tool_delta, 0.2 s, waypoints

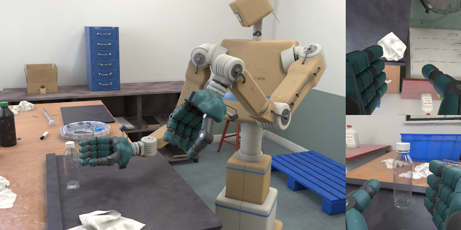R -329 531 1366, -86 1 -51, -51 0 86, 94, tips 0 -61 181, 43 58 184, 14 58 184, -14 58 184, -43 58 184. L 45 358 1035, -46 87 -16, 39 3 -92, 74, tips 0 51 180, 43 -48 183, 14 -48 183, -14 -48 183, -43 -48 183. Camera 660, 0 25 97, 100 -1 0

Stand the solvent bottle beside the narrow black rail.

R528498467500501500501t500499500i500501500m500501500r500501500l500501500 L500500500500500501502t500501500i500500500m500500500r500500500l500500500
